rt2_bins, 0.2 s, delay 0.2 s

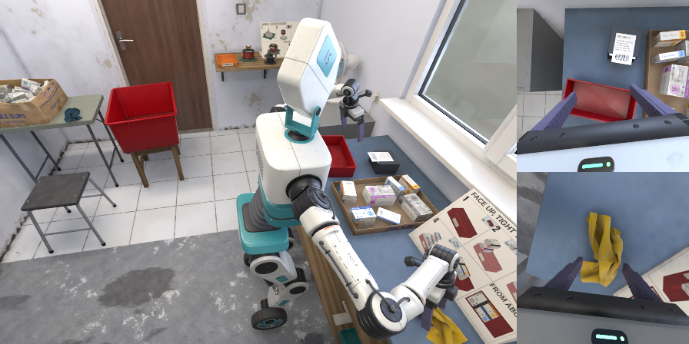R 443 -489 33, 17 -30 -94, 87 50 0, 96. L 463 321 208, 31 6 -95, 19 -98 0, 128. Base. Camera -185 -707 955, 12 72 -68, 99 -15 1

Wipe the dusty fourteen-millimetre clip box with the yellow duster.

0 128 128 128 128 128 128 143 128 128 128 128 128 128 0 128 128 128
